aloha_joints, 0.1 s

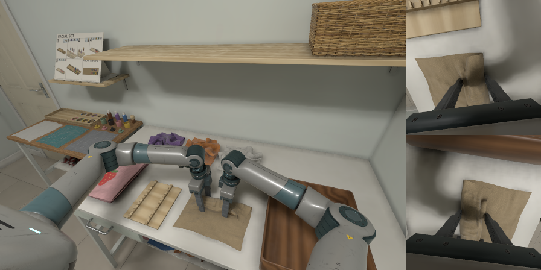R joints 75 25 -80 98 77 -91 -18, 607 -60 823, 2 8 -100, -100 1 -2, 70. L joints 82 23 -92 96 84 -81 -17, 605 43 815, 0 -9 -100, 100 -1 0, 69. Torso joints 642. Base. Camera 101 -190 1533, 77 33 -54, 36 -93 -7
[1.439, 0.405, -1.602, 1.680, 1.461, -1.413, -0.303, 0.54, 1.305, 0.431, -1.388, 1.710, 1.347, -1.583, -0.313, 0.55, 0.642, 0.000, 0.000, 0.000]

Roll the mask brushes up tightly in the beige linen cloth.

[1.440, 0.405, -1.602, 1.681, 1.461, -1.413, -0.303, 0.54, 1.315, 0.425, -1.381, 1.689, 1.369, -1.595, -0.327, 0.60, 0.642, 0.000, 0.000, 0.000]
